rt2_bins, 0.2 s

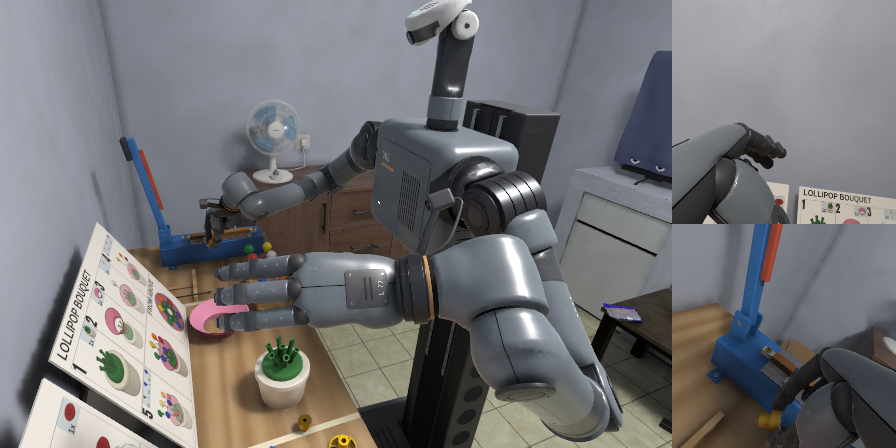R 497 -381 880, 16 3 -99, 25 -97 1, 8, tips 16 30 123, 25 63 125, 6 45 64, -13 42 57. L 442 318 1175, 44 -73 -52, -89 -30 -34, 96, tips 17 13 122, 29 -106 123, 6 -107 125, -18 -107 121. Base. Camera 506 667 1415, -31 -85 -42, -95 32 5

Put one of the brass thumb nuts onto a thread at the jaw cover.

0 138 110 144 124 131 131 255 128 128 128 128 128 128 128 128 128 128 128 128 128 128 128 128 128 128 0 128 128 128 128 128 128 128 128 128 128 128 128 128 128 128
